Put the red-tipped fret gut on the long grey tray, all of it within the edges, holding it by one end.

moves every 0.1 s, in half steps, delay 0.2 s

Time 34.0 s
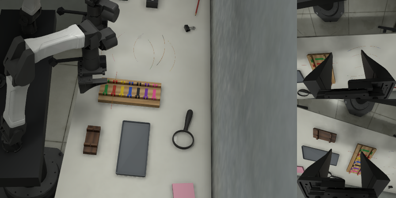C551 R458835533500600500494500600075 L453844600500600500495500600075

hold
R508504503500492500500
R518510505500480500500
R537524511502462500500
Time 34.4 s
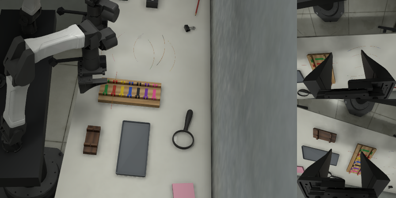C551 R458835533500600500493500600075 L453844600500600500495500600075

R555540519502442500460
R566554526502424500460
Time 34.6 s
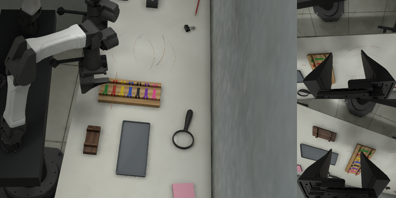C551 R460836533500600500485499599075 L453844600500600500495500600075

R572564524502418500460
R570572524504414502471
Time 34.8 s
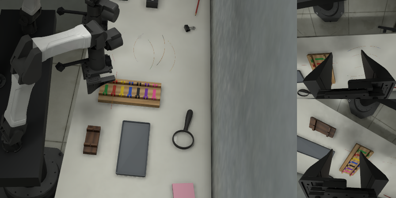C551 R466840535499600501464499593049 L453844600500600500495500600075

R564576521504412502500
R558582521504412502500
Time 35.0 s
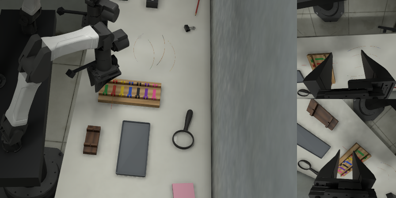C551 R472846537499600501442498582020 L453844600500600500495500600075

R554586521502412500500
R546586520502418500500
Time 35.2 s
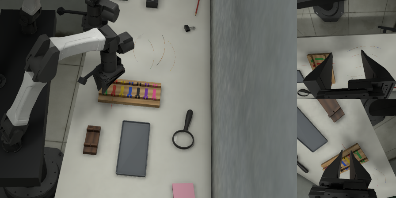C551 R477852538498600502423497564020 L453844600500600500495500600075

R539580517504424500500
R527568512502438500500
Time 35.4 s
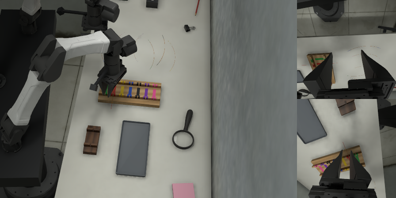C551 R481860540497600502410497543020 L453844600500600500495500600075

R517552507502454502500
R508536505500472502500
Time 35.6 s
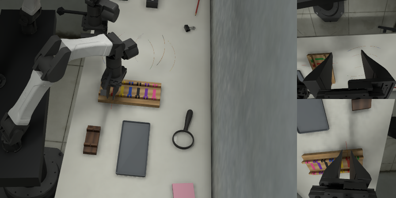C551 R484865541498600502403497524020 L453844600500600500495500600075

hold
hold
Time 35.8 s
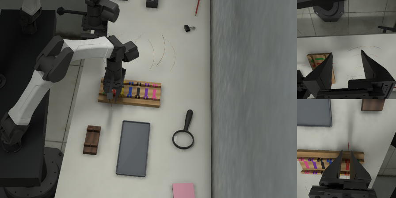C551 R486868541497600502401497514020 L453844600500600500495500600075

hold
R492522501
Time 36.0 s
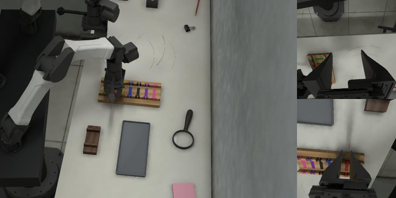C551 R486869541497600502401497513020 L453844600500600500495500600075

R488536501500498502500
R486550501
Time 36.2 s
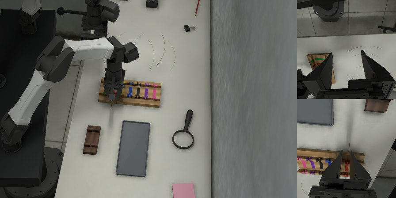C551 R485869541497600502401497513020 L453844600500600500495500600075

R490554499500498504489
R494546499
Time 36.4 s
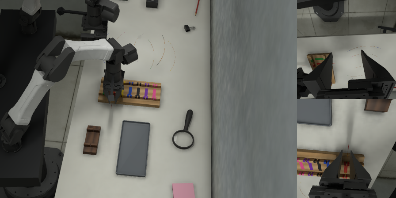C551 R484873541497600502401497512020 L453844600500600500495500600075

R496534502
R496522502
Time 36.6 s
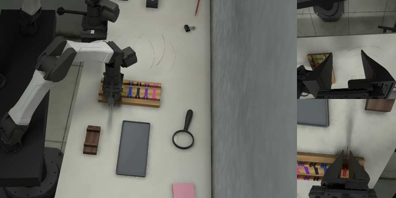C551 R484877541496600502401496512008 L453844600500600500495500600075

hold
hold
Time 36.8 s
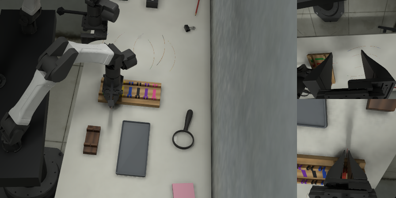C551 R484879541496600502401496512008 L453844600500600500495500600075

hold
hold
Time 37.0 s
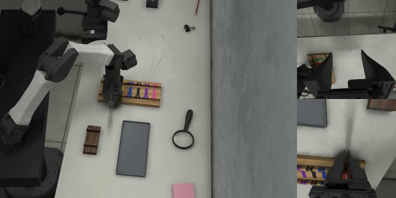C551 R484879541496600502401496512008 L453844600500600500495500600075

hold
R496508502500500502503
R496508502500500502503
R498508500500500502495
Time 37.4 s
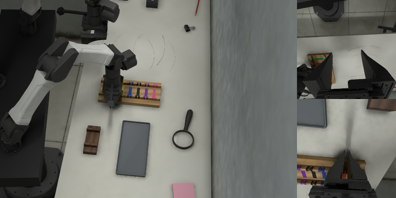C551 R484879541496600502401496512011 L453844600500600500495500600075

hold
R496506504502500500497
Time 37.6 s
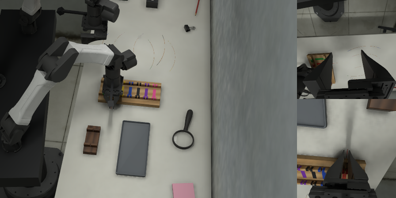C551 R484879541496600502401496512002 L453844600500600500495500600075

hold
R498504500500500500506
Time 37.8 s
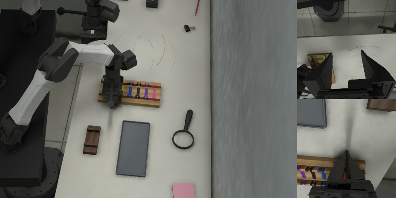C551 R484879541496600502401496512000 L453844600500600500495500600075

hold
hold
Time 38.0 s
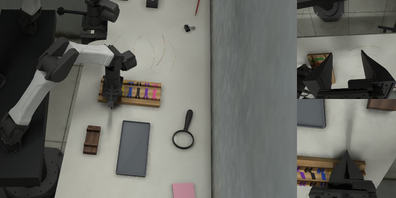C551 R484880541496600502401496512001 L453844600500600500495500600075

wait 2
R500490500
R500480500
R500460498
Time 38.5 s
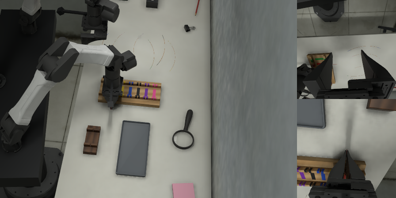C551 R484880541496600502401496512002 L453844600500600500495500600075

R505438492
R512418477
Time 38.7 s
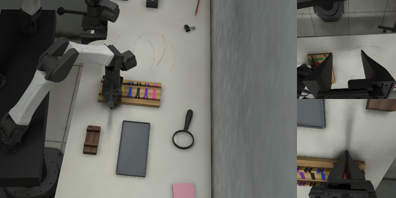C551 R483879541495600502401495512002 L453844600500600500495500600075

R522408456
R530416426
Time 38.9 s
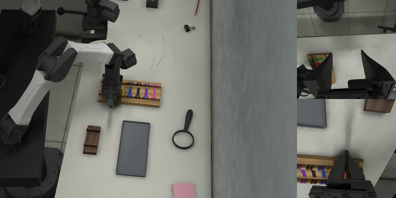C551 R483874540495600502401495512002 L453844600500600500495500600075

R536434403
R538456387
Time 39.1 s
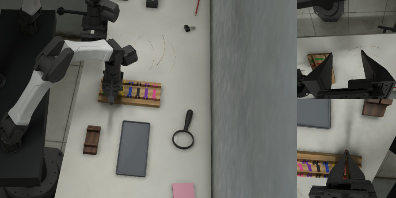C551 R485866536496600502401496512002 L453844600500600500495500600075

R540472381502500500500
R540488377
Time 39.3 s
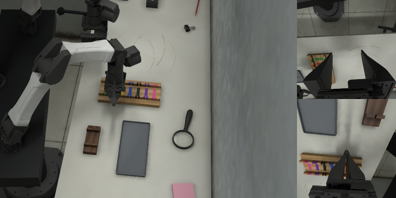C551 R489861527496600502401496512002 L453844600500600500495500600075

R541500375
R537508373
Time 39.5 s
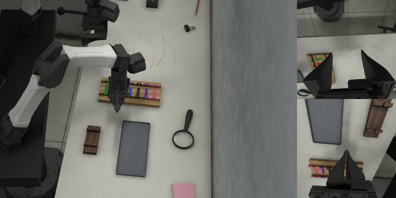C551 R492859517496600502401496512002 L453844600500600500495500600075

R535514374
R534520376
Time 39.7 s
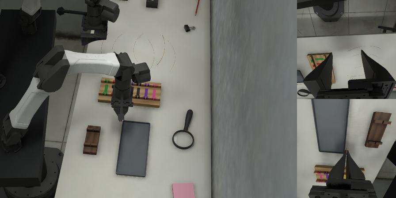C551 R496860506496600502401495512002 L453844600500600500495500600075

R534530382
R529540396
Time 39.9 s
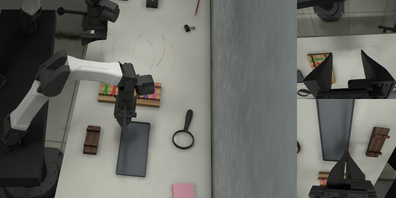C551 R499861495496600502401496512002 L453844600500600500495500600075

R525542414
R519534437
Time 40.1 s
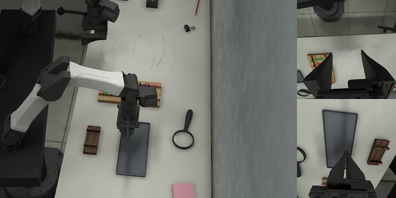C551 R501863485496600502401496512002 L453844600500600500495500600075

R515524459
R510514477
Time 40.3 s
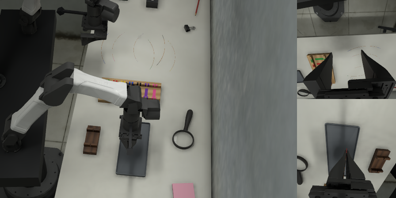C551 R503867478496600502401495512002 L453844600500600500495500600075

hold
hold
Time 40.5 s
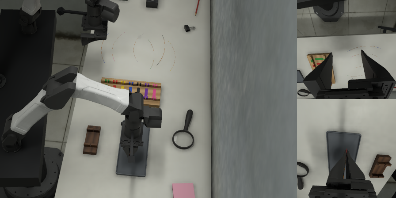C551 R504868475496600503401495512002 L453844600500600500495500600075

hold
R506516499498500500500
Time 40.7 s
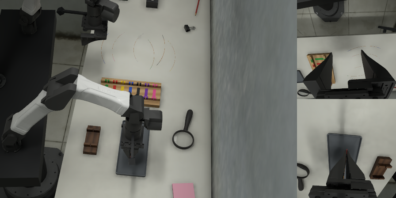C551 R504869474496600503401495512002 L453844600500600500495500600075

R508528499
R506540497496500502500
R504548496494500501500
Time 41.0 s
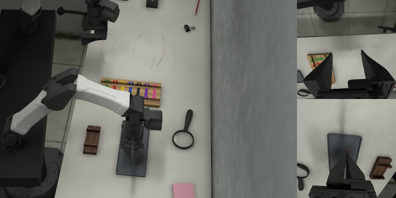C551 R504870475496600502401496512002 L453844600500600500495500600075

R500550498
R500550500
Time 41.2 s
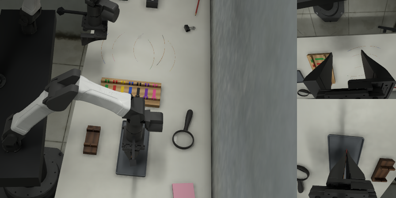C551 R505873474496600501401496512002 L453844600500600500495500600075

R498540500
R498530500
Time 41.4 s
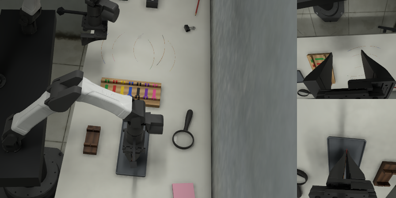C551 R505877474496600500401496512002 L453844600500600500495500600075

R498518502
hold
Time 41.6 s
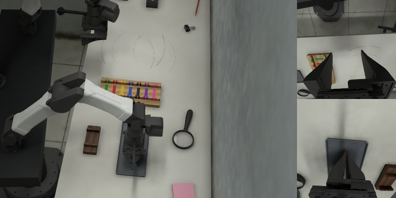C551 R505880474496600500401496512002 L453844600500600500495500600075

hold
hold
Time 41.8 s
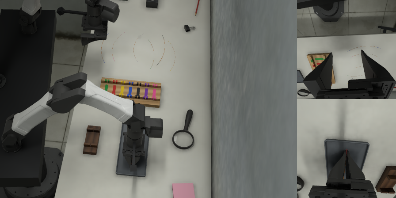C551 R506881474496600500401496512002 L453844600500600500495500600075

R498506502498500502511
hold
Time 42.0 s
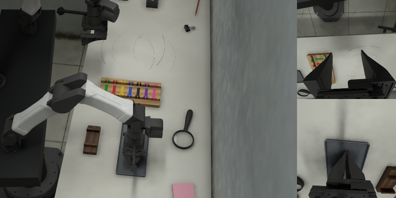C551 R506881474496600500401496512002 L453844600500600500495500600075

R498506500
hold
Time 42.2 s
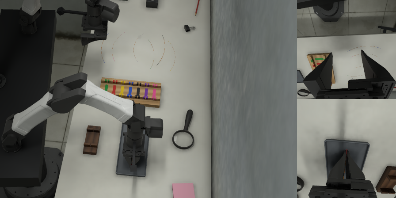C551 R505881474496600499401496512012 L453844600500600500495500600075

R498504502
R498492502
R498478500500500502519
R496454502
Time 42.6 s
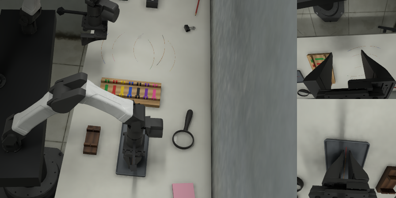C551 R505881474496600499401496512013 L453844600500600500495500600075

R497432508498500498519
R495414510
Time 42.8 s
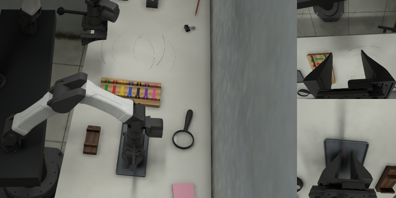C551 R505879474494600500401494512032 L453844600500600500495500600075

R493410513500500496509
R489422513500500498500
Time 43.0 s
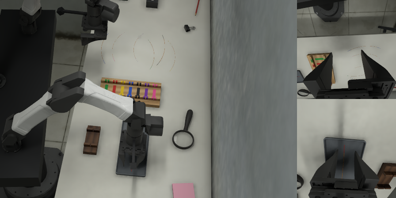C551 R504874475494600499401494512051 L453844600500600500495500600075

R487440511
R489462509
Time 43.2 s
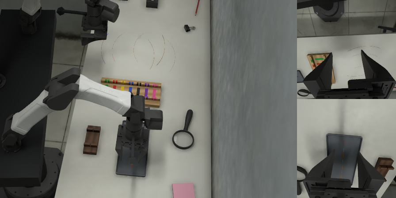C551 R504867476495600499401495512060 L453844600500600500495500600075

R496478506
hold
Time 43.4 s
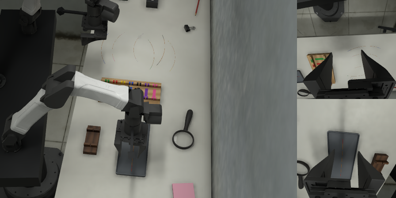C551 R502862477495600499401495512060 L453844600500600500495500600075

hold
hold
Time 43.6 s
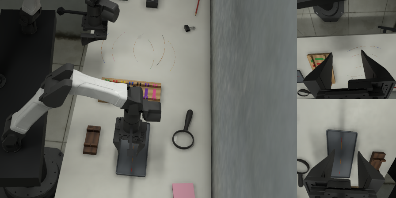C551 R502862477494600499401494512060 L453844600500600500495500600075

hold
hold
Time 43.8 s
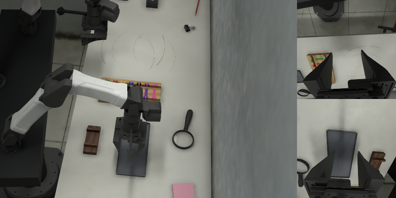C551 R502862477494600499401494512060 L453844600500600500495500600075

hold
hold
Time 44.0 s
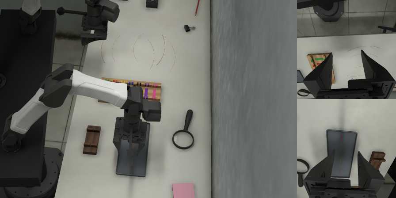C551 R502862477494600499401494512060 L453844600500600500495500600075

hold
hold
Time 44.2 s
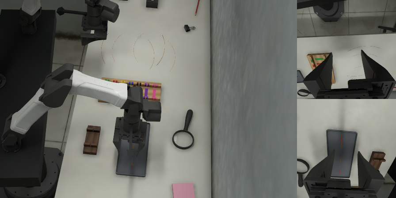C551 R502862477494600499401494512060 L453844600500600500495500600075

hold
hold
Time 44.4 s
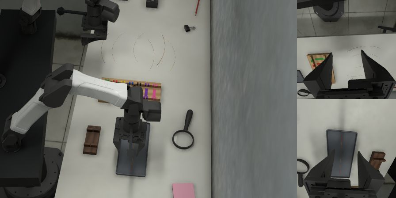C551 R502862477494600499401494512060 L453844600500600500495500600075

done
